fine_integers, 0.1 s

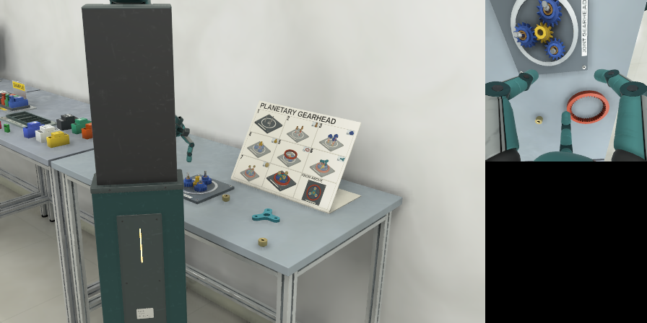R 318 -99 97, 0 -1 -100, -6 100 -1, 101, tips 0 -59 153, 51 30 153, -51 29 153. Base. Camera -1507 -63 745, 93 -14 -34, -15 -99 1
31770,-9897,9676,-921,31375,-172,10090,0,-5850,15266,5117,2954,15255,-5080,2933,15262,0,0,0

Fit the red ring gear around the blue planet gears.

34534,-5046,8970,-2696,31251,-34,13279,0,-7650,15266,6717,3854,15255,-6680,3833,15262,0,0,-2
